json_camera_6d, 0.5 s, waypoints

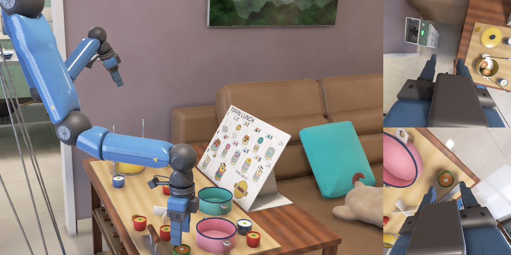R -30 291 1202, -3 95 31, -30 29 -91, 60. L -324 -205 1932, 28 77 58, 41 45 -79, 51. Base. Camera 1539, 3 -95 -31
{"right": {"position": [-0.030, 0.291, 1.202], "rotation": [0.955, 0.119, -0.273, -0.296, 0.286, -0.911], "gripper": 0.060}, "left": {"position": [-0.324, -0.205, 1.932], "rotation": [0.868, -0.459, 0.190, 0.410, 0.447, -0.795], "gripper": 0.051}, "base": [0.000, 0.000, 0.000]}

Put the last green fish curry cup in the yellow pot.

{"right": {"position": [-0.031, 0.333, 1.218], "rotation": [0.955, 0.119, -0.272, -0.295, 0.286, -0.911], "gripper": 0.060}, "left": {"position": [-0.324, -0.205, 1.932], "rotation": [0.867, -0.459, 0.193, 0.413, 0.447, -0.793], "gripper": 0.051}, "base": [0.000, 0.000, 0.000]}
